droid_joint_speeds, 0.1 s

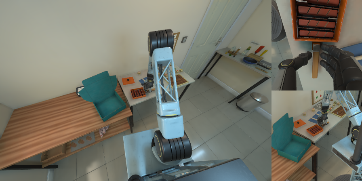R joints 4 48 -9 107 21 22 -33, 706 -127 47, 9 0 -100, 100 5 9, 26, tips 0 -27 175, 30 22 178, 0 22 178, -30 22 178. Torso joints 612. Camera 16 186 918, 62 -14 -77, -22 -98 0

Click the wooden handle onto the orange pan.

[-0.05, -0.16, -0.06, 0.03, -0.05, 0.13, 0.05, 0.66, 0.000, -0.034, 0.001, 0.000, 0.031, 0.004, 0.000, 0.026, 0.004, 0.000, 0.030, 0.004, 0.000]
